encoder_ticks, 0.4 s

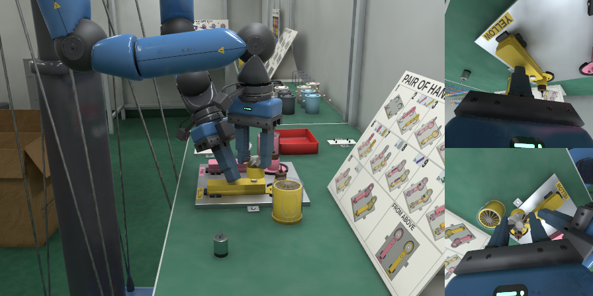R joints -29 7 89 1 -96 -58, 427 -23 911, -1 1 -100, -100 5 1, 42. L joints -48 -14 95 -20 -56 42, 362 0 854, 50 -12 -86, 23 97 0, 0. Torso joints 828. Base. Camera 796 -737 1201, -50 81 -31, 85 52 -2
1721,2124,3065,2054,952,1385,42,1506,1888,3130,1819,1405,2523,0,828,0,0,2048

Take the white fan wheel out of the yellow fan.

1817,2110,2972,2051,1056,1289,30,1511,1892,3112,1826,1414,2519,0,828,0,0,2048
